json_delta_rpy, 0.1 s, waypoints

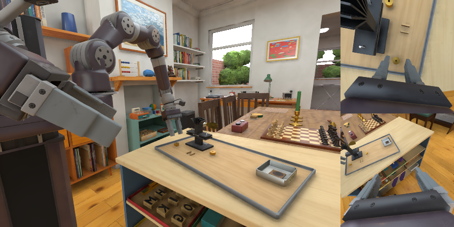R 371 53 277, 36 70 -62, 88 -47 -3, 94. L 83 564 77, 36 -9 -93, -21 -98 1, 42. Base. Camera 586 -56 326, -65 74 -18, 76 65 -3

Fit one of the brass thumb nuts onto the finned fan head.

{"right": {"position": {"x": 0.6, "y": -0.2, "z": -0.3}, "rotation": {"roll": 0.1, "pitch": 0.0, "yaw": 0.0}}, "left": {"position": {"x": -2.4, "y": -1.8, "z": -14.6}, "rotation": {"roll": 0.3, "pitch": 0.2, "yaw": 0.0}}, "base": {"forward": 0.0, "left": -0.2, "turn_left": 0.0}}
